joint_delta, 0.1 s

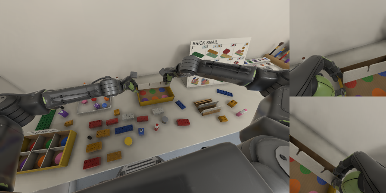R joints 85 67 -88 122 51 -68 64, 487 -265 105, 6 0 -100, 100 -4 6, 0, tips 15 41 124, 24 54 125, 6 53 126, -10 43 56, -22 42 51. L joints 81 24 -93 109 37 -59 107, 493 -74 93, 4 -52 -86, -100 3 -6, 21, tips 15 -29 125, 23 -65 125, 7 -65 125, -10 -40 66, -22 -39 60. Torso joints 335. Base. Head -15 51. Camera 96 -21 518, 60 -16 -78, -26 -97 0

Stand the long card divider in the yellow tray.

R482499495498478515511500t503519492i497488495m499489494r500500499l501499500 Lt500500500i500500500m500501500r500500500l500500500
